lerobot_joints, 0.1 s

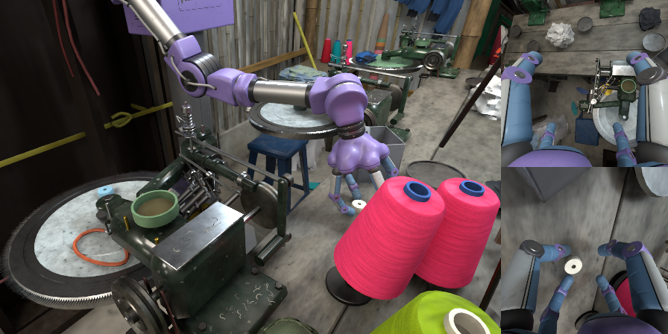R joints 36 -6 58 22 -88 69, 773 -190 781, 34 3 -94, 73 -64 24, 77, tips 0 -48 179, 48 0 179, 0 48 179, -48 0 179. L joints 24 116 135 -112 87 -28, 474 416 1282, 54 20 -82, 62 -75 23, 195, tips 0 110 179, 110 0 179, 0 -110 179, -110 0 179. Camera 895 -852 1260, -50 70 -52, 82 57 -3
{"right_j1.pos": 35.7, "right_j2.pos": -5.6, "right_j3.pos": 58.5, "right_j4.pos": 22.3, "right_j5.pos": -88.4, "right_j6.pos": 68.6, "right_grip.pos": 39, "right_thumb_x.pos": 0.0, "right_thumb_y.pos": -48.5, "right_thumb_z.pos": 178.8, "right_index_x.pos": 47.8, "right_index_y.pos": 0.0, "right_index_z.pos": 179.1, "right_middle_x.pos": 0.0, "right_middle_y.pos": 48.0, "right_middle_z.pos": 179.0, "right_ring_x.pos": -48.0, "right_ring_y.pos": 0.0, "right_ring_z.pos": 179.0, "left_j1.pos": 23.8, "left_j2.pos": 115.9, "left_j3.pos": 134.5, "left_j4.pos": -111.8, "left_j5.pos": 87.1, "left_j6.pos": -28.3, "left_grip.pos": 100, "left_thumb_x.pos": 0.0, "left_thumb_y.pos": 109.8, "left_thumb_z.pos": 178.8, "left_index_x.pos": 109.9, "left_index_y.pos": 0.0, "left_index_z.pos": 178.8, "left_middle_x.pos": 0.0, "left_middle_y.pos": -109.9, "left_middle_z.pos": 178.8, "left_ring_x.pos": -109.9, "left_ring_y.pos": 0.0, "left_ring_z.pos": 178.8}

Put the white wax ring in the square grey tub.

{"right_j1.pos": 35.7, "right_j2.pos": -5.6, "right_j3.pos": 58.5, "right_j4.pos": 22.3, "right_j5.pos": -88.4, "right_j6.pos": 68.6, "right_grip.pos": 27, "right_thumb_x.pos": 0.0, "right_thumb_y.pos": -36.5, "right_thumb_z.pos": 178.8, "right_index_x.pos": 35.8, "right_index_y.pos": 0.0, "right_index_z.pos": 179.1, "right_middle_x.pos": 0.0, "right_middle_y.pos": 36.0, "right_middle_z.pos": 179.0, "right_ring_x.pos": -36.0, "right_ring_y.pos": 0.0, "right_ring_z.pos": 179.0, "left_j1.pos": 23.8, "left_j2.pos": 115.9, "left_j3.pos": 134.5, "left_j4.pos": -111.7, "left_j5.pos": 87.1, "left_j6.pos": -28.3, "left_grip.pos": 100, "left_thumb_x.pos": 0.0, "left_thumb_y.pos": 109.8, "left_thumb_z.pos": 178.8, "left_index_x.pos": 109.9, "left_index_y.pos": 0.0, "left_index_z.pos": 178.8, "left_middle_x.pos": 0.0, "left_middle_y.pos": -109.9, "left_middle_z.pos": 178.8, "left_ring_x.pos": -109.9, "left_ring_y.pos": 0.0, "left_ring_z.pos": 178.8}
